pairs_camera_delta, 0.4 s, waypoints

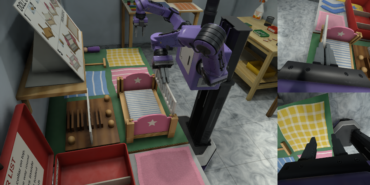R 6 -409 1495, -5 77 63, 98 -9 19, 43. L 127 -54 1000, 14 96 -25, -98 9 -20, 7. Base. Camera 793, 5 -77 -63

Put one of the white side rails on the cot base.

R: position x=+0 y=+0 z=+0 | L: position x=-1 y=+9 z=+8 grip=-7 | base forward=+0 left=+0 turn_left=+0.0
